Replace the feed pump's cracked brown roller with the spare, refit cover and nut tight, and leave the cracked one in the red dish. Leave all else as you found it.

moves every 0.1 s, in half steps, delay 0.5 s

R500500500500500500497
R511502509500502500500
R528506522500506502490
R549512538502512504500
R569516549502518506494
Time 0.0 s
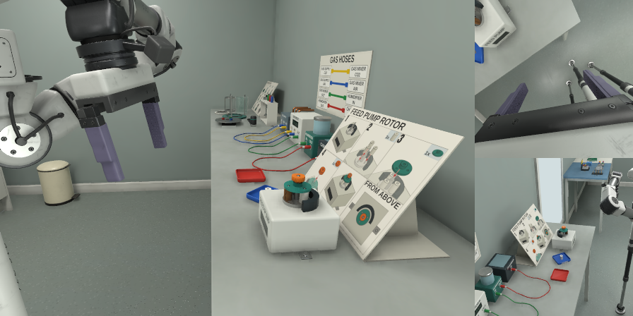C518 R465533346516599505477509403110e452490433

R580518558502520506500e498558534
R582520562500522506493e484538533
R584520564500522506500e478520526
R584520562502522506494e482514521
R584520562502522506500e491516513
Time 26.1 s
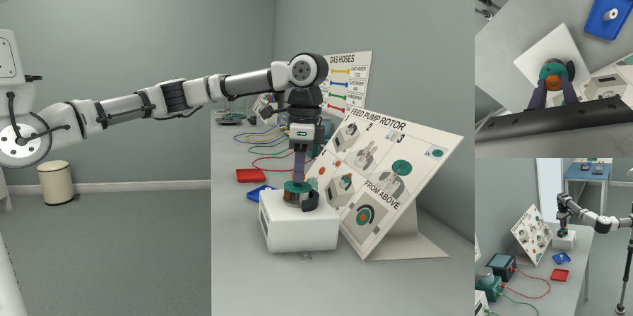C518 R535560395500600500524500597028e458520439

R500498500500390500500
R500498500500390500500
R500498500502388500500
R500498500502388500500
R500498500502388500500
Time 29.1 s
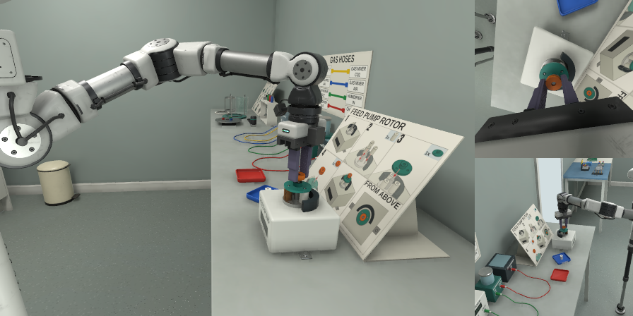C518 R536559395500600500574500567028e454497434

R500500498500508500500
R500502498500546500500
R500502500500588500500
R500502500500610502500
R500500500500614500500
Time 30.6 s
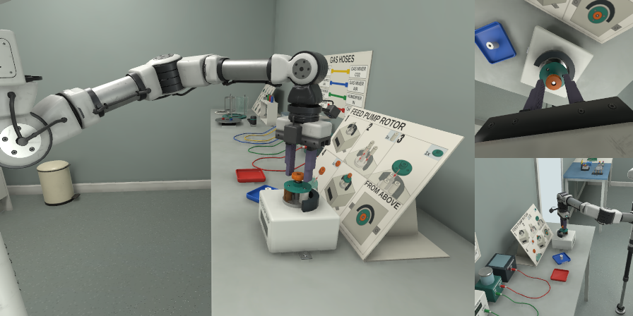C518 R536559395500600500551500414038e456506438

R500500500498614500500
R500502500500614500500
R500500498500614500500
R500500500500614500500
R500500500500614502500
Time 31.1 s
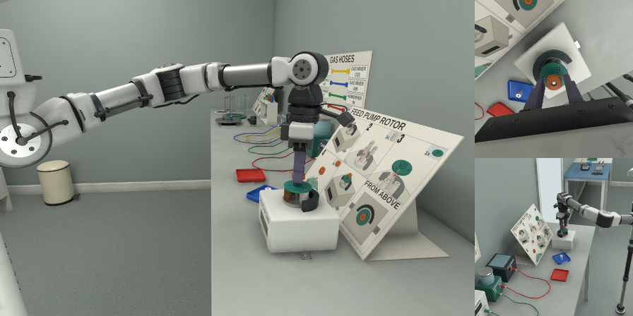C518 R536559395500600500452500412038e457512439

R500502500500614502500
R500500500500614500500
R500500500500614500500
R500500500500612500500
R500502500498612502500
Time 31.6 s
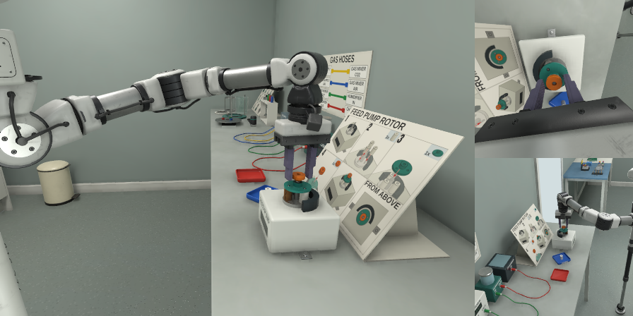C518 R535559395500600500400500497038e457515439

R500500500500614502500e502514500
R500500500500606500500
R500500498500568500500
R500500500500526500500
hold
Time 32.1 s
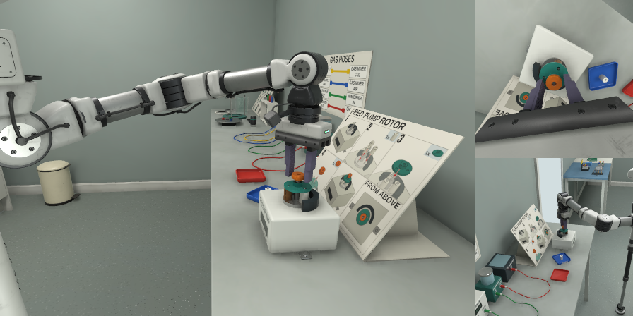C518 R535559395501600500438500578038e458517439

R500500500500500500462
hold
hold
hold
hold
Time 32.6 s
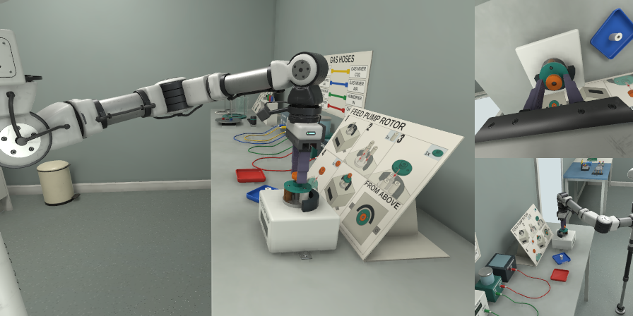C518 R536559395500600500495500600038e458519439

hold
R500500500500492500500
R500500500500454500500
R500500500500412500500
R500500500500390500500
R500500500500386500500
R500500500500386500500
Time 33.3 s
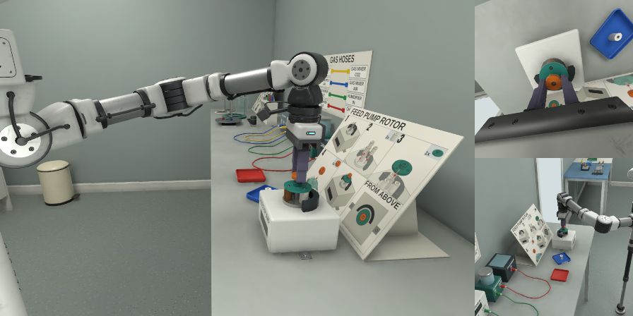C518 R536559395500600500495500600028e458519439

R500500500502386500500e500492498
R500500500502386500500
R500498500502386500500
R500498500502386500500
R500498500502386500500
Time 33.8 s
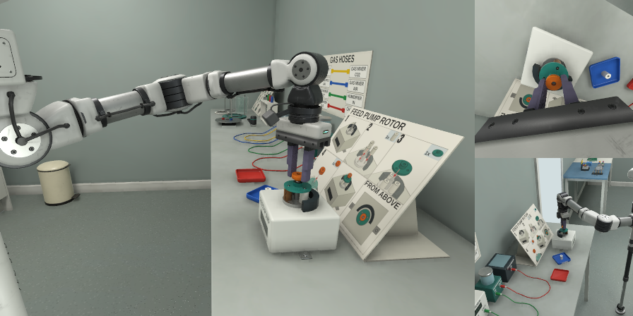C518 R536559395500600500429500570028e458517439

R500498500502386500500
R500498500502386500500
R500498500502386500500
R502498500500386498500
R502498500502386498500e498490498
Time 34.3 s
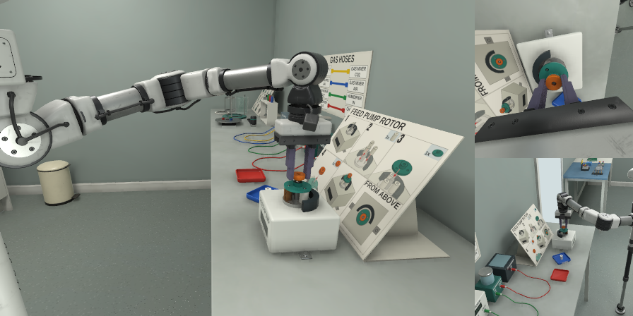C518 R535559395500600500403500475028e457515439

R502498500502386500500
R502498500502386500500
R502498500502386498500
R500498500502386498500
R500498502502386500500
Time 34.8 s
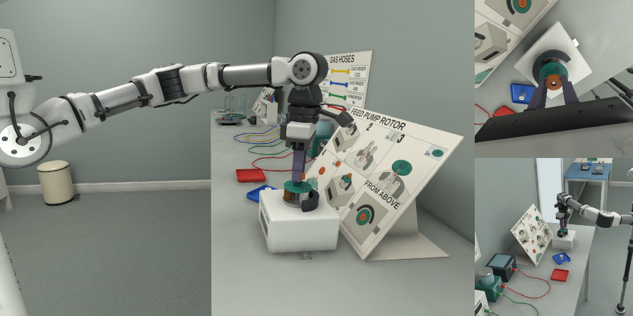C518 R535559395500600500483500401028e456510438

R500498502502386500500
R500496502504386500500
R500496502502386502500
R500496502502386502500
R500496502502386502500
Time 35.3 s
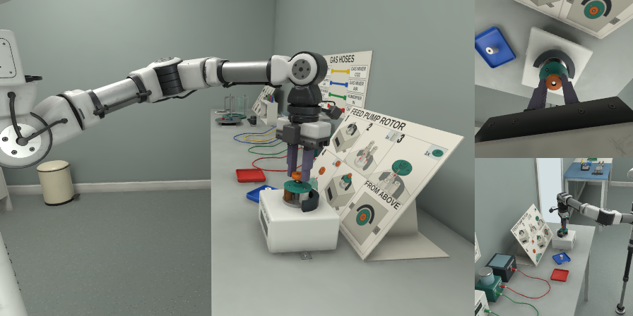C518 R535559395500600499569499428028e455507438

R500496502502392502500
R500496502502430502500
R500494502
R498494500500496500500
hold
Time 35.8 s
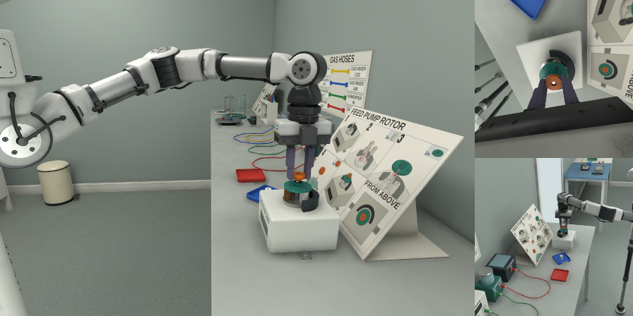C518 R536559395501600499597499523028e454501436

hold
hold
R500488502
R496478498500502500500
R478476476500510500500e492494505
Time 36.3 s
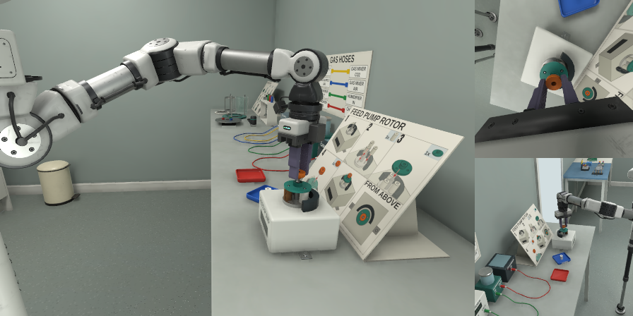C518 R536557395500600500573500568028e454497434

R456484449500518500500e493510514
R441510431500524500500e493516518
R435534427500528500500e495514514
R435554427500530500500
R439564431498528502500
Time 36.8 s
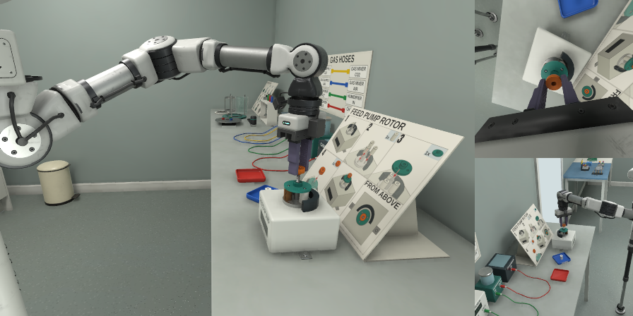C518 R535554394500600500574500567028e453496434

R444576438498528502500
R452584444498528500500
R459592453500528500500
R465594461500526500500
R476584472500518500500
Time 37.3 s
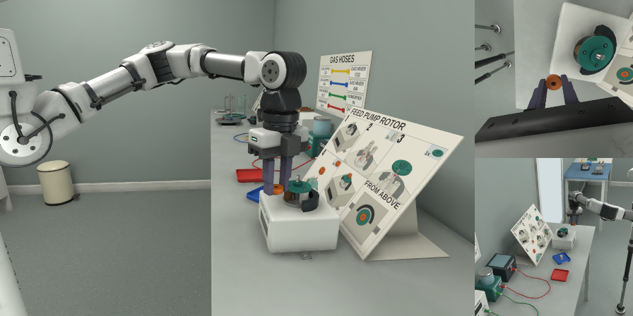C518 R518563375500600500589499546028e452499438

R485568483498512500500e514528495
R492550493e508514495
R496534498
R500516500
hold
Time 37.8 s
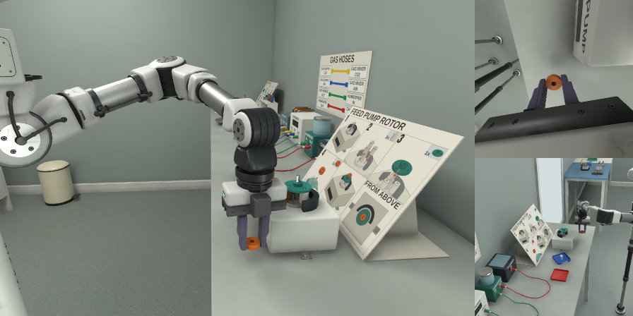C518 R508587363500600501597500524028e458509436

hold
hold
R502502500500500500514
hold
hold
R500500502
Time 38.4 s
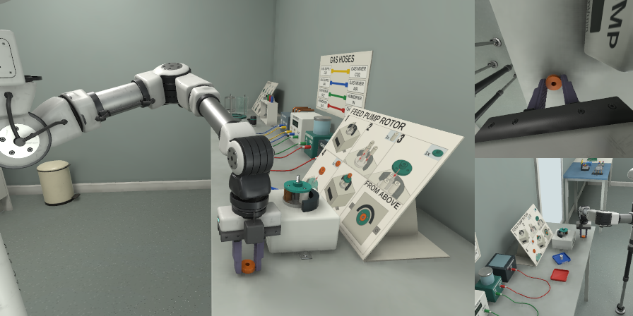C518 R507594362500600500598500522028e459511436

R500496502
R500482500
R502466500
R506440506500502500500
R511420515500506500500
R524412526500512500500
R535416539502518500500
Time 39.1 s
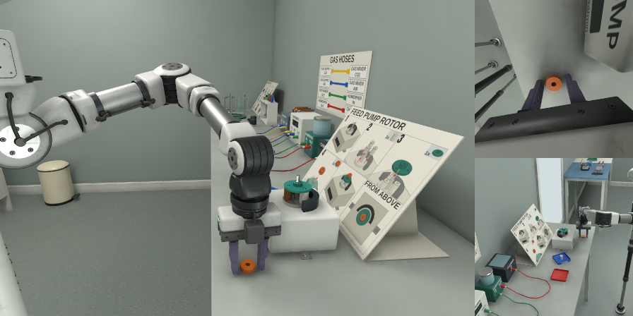C518 R507594363500600500598500522042e459510436

R544424549502522502500
R552434558500526502497
R557444564500530500500
R559452569500530500500
R561456569500532500500
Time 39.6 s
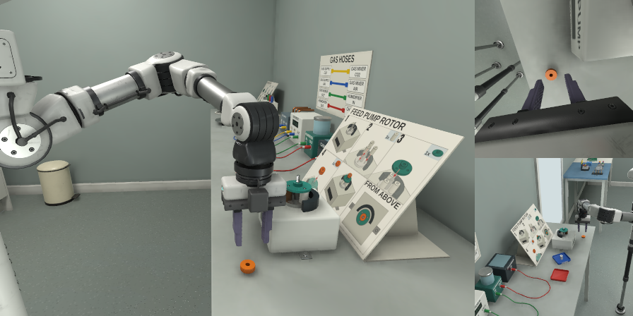C518 R510576366501600500599499515042e454502437

R563462569500532500500
R556480562500530498500
R544500549502524498500
R526518528502514500500
R509528511
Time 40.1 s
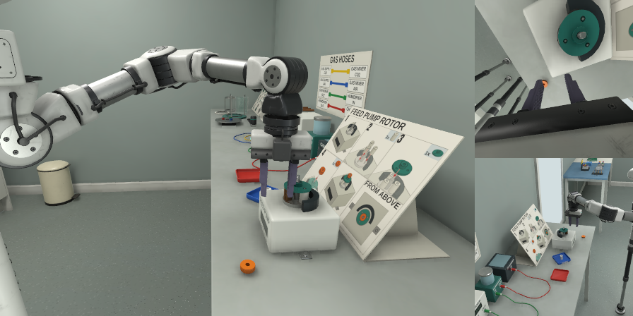C518 R524559383500600500600500490039e453501438

R500532500e501522508
R500528500
R500518498
hold
hold
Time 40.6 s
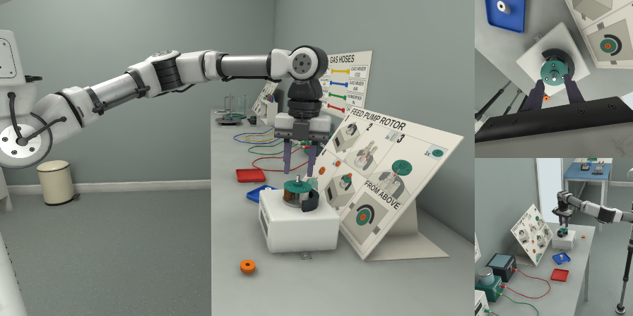C518 R536558395499600500595501470039e455505437

R500500500500500498461
hold
hold
hold
hold
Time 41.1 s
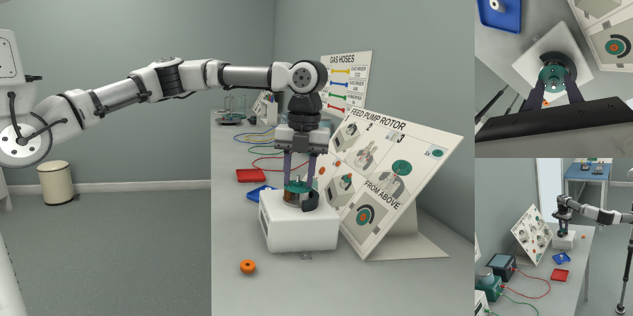C518 R535563395500600500595500470039e456507438

hold
hold
hold
R500482502
R500466502
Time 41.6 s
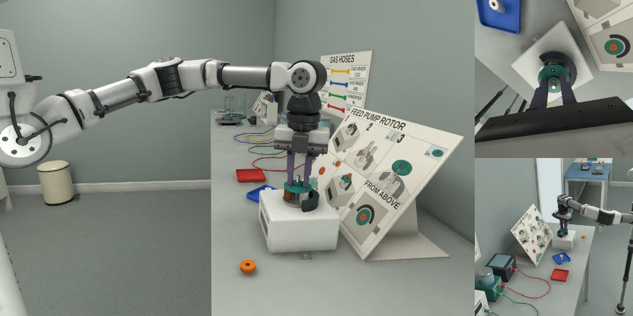C518 R535563395501600500595500470020e456507438

R500454500
R496454500
R474460496
R449474490
R425502484
R413532482
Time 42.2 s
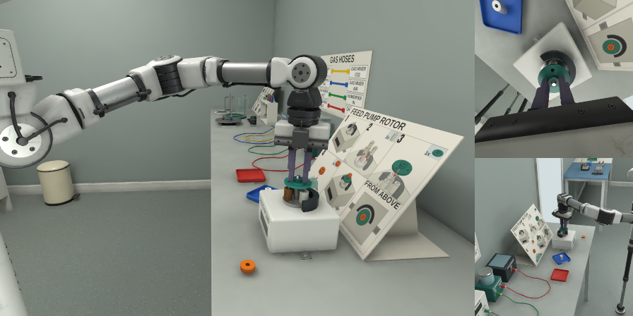C518 R535559395501600500595500470019e455506438

R415556484
R425570484498500502500
R437584485
R449592488
R463598491
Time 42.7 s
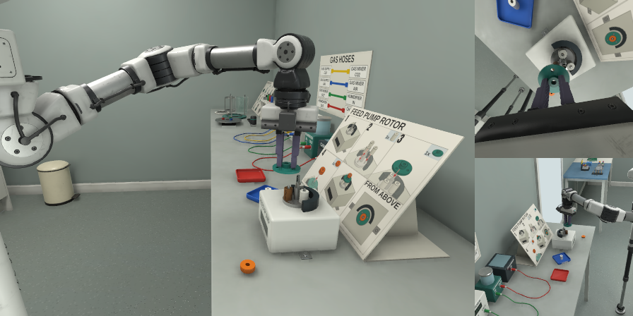C518 R523553392501600501595499470019e446500443

R474598494e501546514
R484584495e505546510
R492566497
R496546500
R498532500
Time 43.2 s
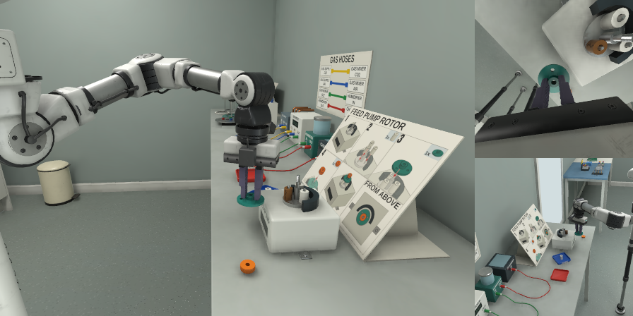C518 R507571389500600500595500470019e440505449

R500516500
hold
hold
R500502500500500500517
hold
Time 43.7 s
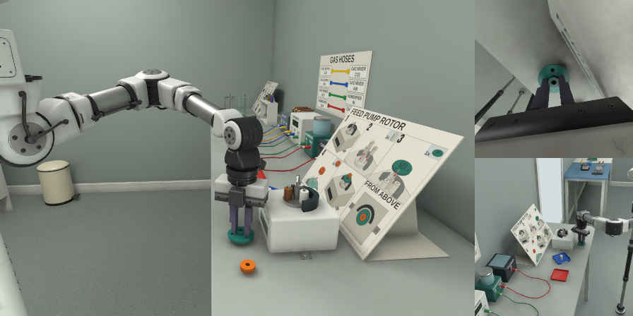C518 R503593389500600500595500470019e441516452

hold
hold
hold
hold
R500492500
R502480500
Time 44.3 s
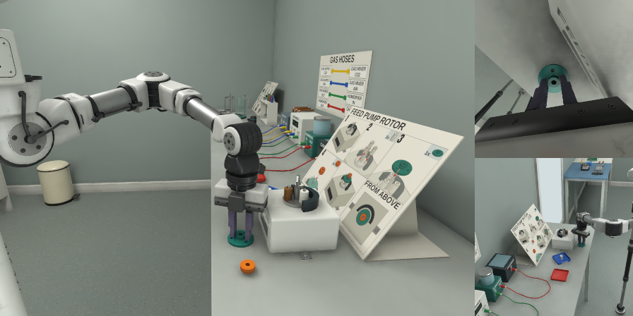C518 R503594389500600500595500470036e441516452

R506458502500506498500
R512434503500514496500
R520426505503522492500
R526436506503528490500
R528448506503532490500
R528456506503534490500
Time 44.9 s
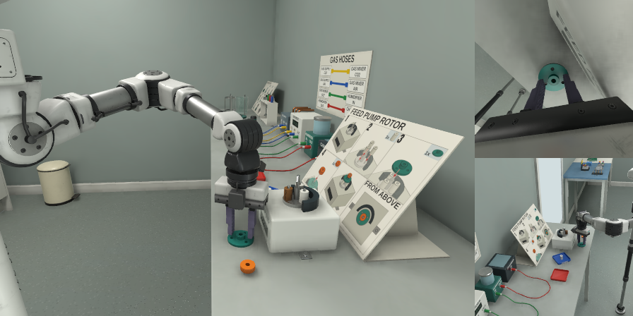C518 R504591388500600500595500470036e441515452

R528460506505534488500
R529464508505534488500
R529466508507534488500
R529468508507534490500
R528470506507534490497
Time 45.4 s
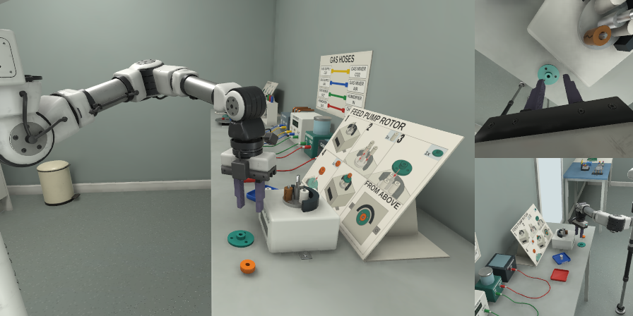C518 R510573390509600501584493446036e439508451

R528472506509534489500
R528472506509532489500
R530472506509532489500
R530474506511532491500
R528476506511532491500
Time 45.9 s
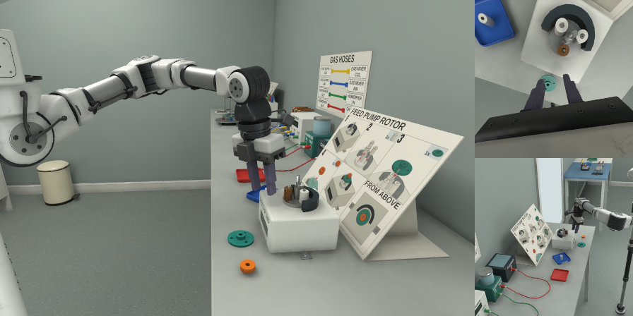C518 R517565392518598502564490424036e438506451

R528478504511532489500
R528482506511532489500
R524490506511526493500
R516502503508518495500
R510508501504512496500
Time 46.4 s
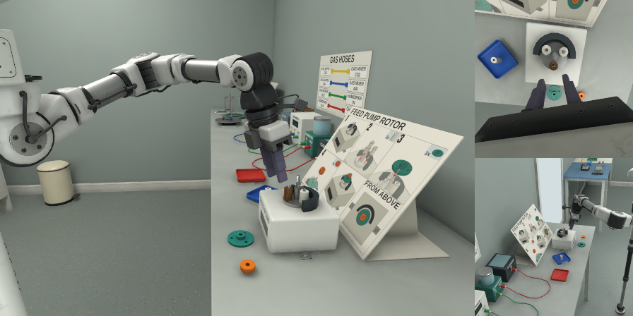C518 R525557393529596504535494406033e439504450

hold
hold
hold
R500518500
R500536500
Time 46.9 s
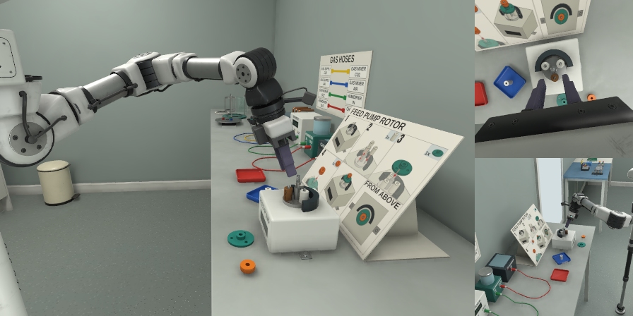C518 R530555394536593505514500401033e439504450

R500546500
R500546500
R498540500
R500530500
R500516500
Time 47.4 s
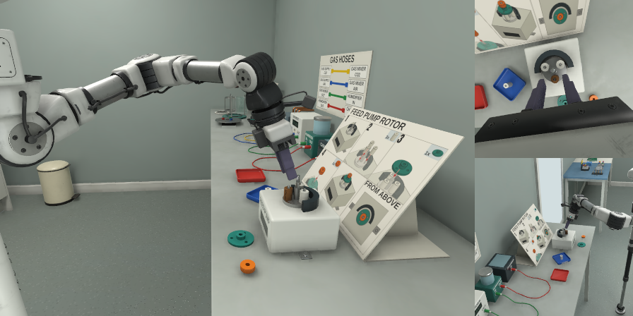C518 R530558395536593505514500401033e439505450

hold
hold
R500498500500500500467
hold
hold
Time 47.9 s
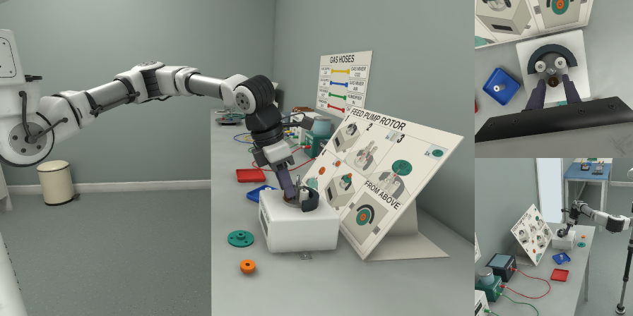C518 R531568395536593505514500401033e440510451

hold
hold
hold
hold
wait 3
R500482500
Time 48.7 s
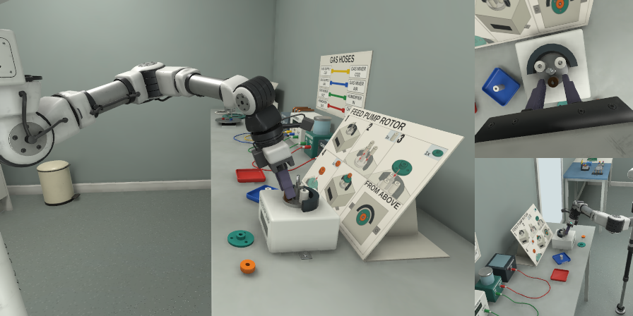C518 R530568395536593505514500401021e440510451

R500464500e498490498
R500450500e498484496
R500450506500498500500e494480498
R494458534500494500500e480480505
R487474563500488502500e463490517
R483492589500482502500e452500525
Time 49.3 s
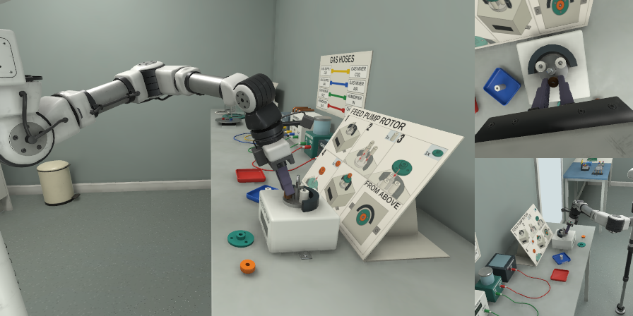C518 R530564395536593505514500401018e440509451

R482508603500480502500e448510528
R480520607500480502500
R478524607500480500500
R480524605500478500500
R480526605502478500500
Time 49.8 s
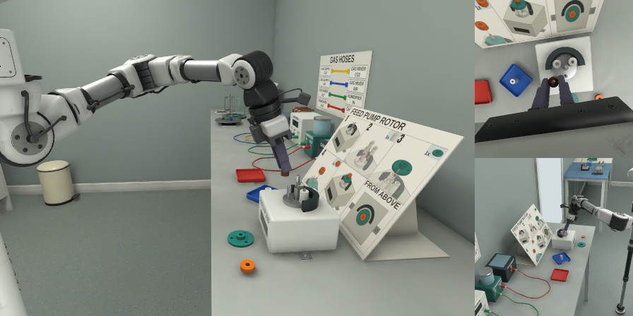C518 R529556404535593507520500402018e435505452

R480528605502480500500
R480528605500480500500
R480528605500480500500
R480528603500480500500
R480530603502480500500
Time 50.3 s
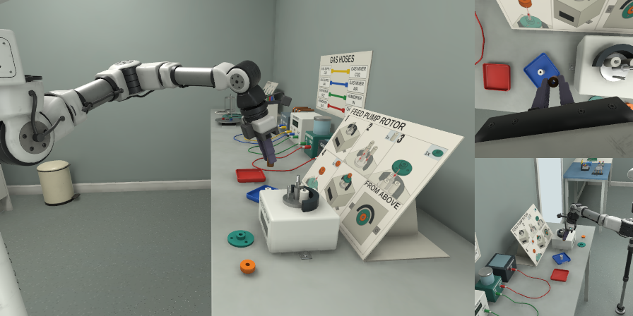C518 R523562435532594514540500408018e419509460

R480532603502478500500
R481534599502480498500
R481538591502482498500
R487536567502488498500
R493532542500492498500
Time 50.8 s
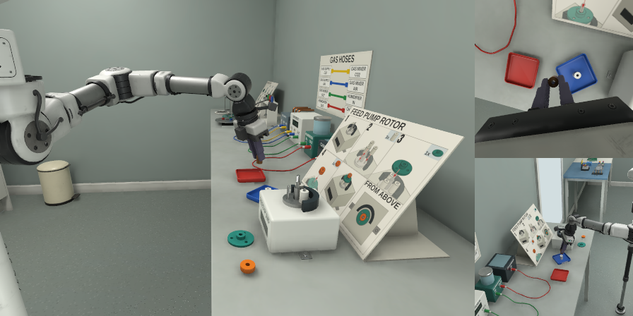C518 R517569462529594520556500417018e410514463

R497518520500496500500
hold
hold
hold
hold
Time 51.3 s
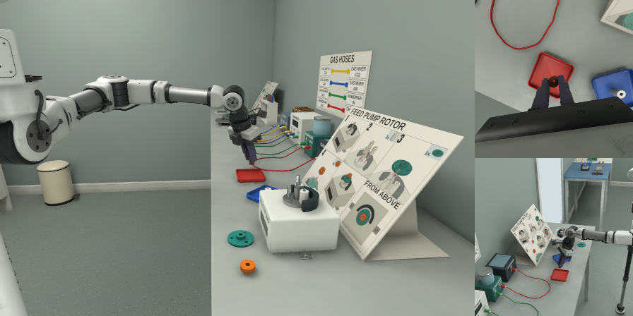C518 R513578483527593524567500426018e407520464

R500518498
R500538498
R500548498
R500544500
R500534500
R500524500
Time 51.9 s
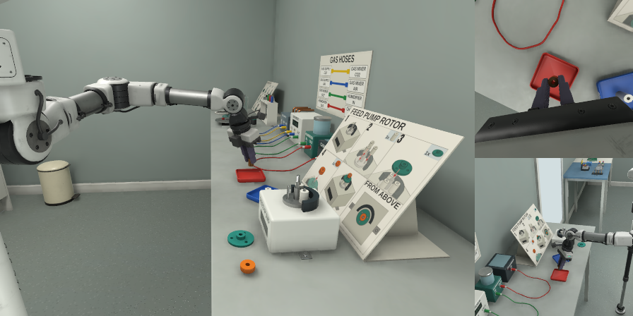C518 R513580483527593525567500426018e407521464

R500512500
hold
hold
R500504500
R500502500500500500518
